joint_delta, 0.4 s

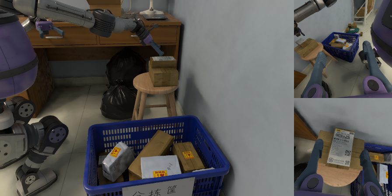R joints 68 30 -75 52 29 -64 -100, 737 -415 640, 53 -47 -71, -70 -71 -6, 100. L joints 8 19 -17 122 89 -82 129, 335 35 736, -14 -95 -28, -99 13 4, 100. Torso joints 14. Camera -276 -1123 998, 69 54 -49, 62 -78 1

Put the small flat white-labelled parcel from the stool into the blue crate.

R491478496448492540495500 L500500500499500500499500
